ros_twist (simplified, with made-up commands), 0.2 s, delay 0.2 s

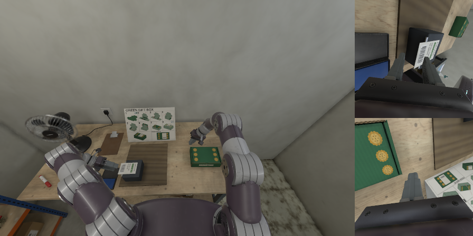R 538 -90 146, 1 45 -89, -3 89 45, 0. L 367 426 100, 3 -74 -67, 3 -67 74, 42. Base. Camera 26 4 882, 73 1 -69, 1 -100 0

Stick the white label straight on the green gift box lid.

right_twist: {linear: {x: 0.000, y: 0.000, z: 0.000}, angular: {x: 0.00, y: 0.00, z: 0.00}}
right_gripper: {position: 0.000}
left_twist: {linear: {x: 0.006, y: -0.082, z: -0.004}, angular: {x: 0.00, y: 0.00, z: 0.00}}
left_gripper: {position: 0.042}
cmd_vel: {linear: {x: 0.000, y: 0.000}, angular: {z: 0.00}}
